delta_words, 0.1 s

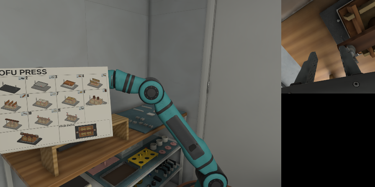R -494 343 885, 0 100 0, 83 0 55, 44. Base. Camera 489, 0 22 98, 100 -1 0

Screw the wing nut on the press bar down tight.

R right 16 away 20 ccw 3 open 1 B500500500
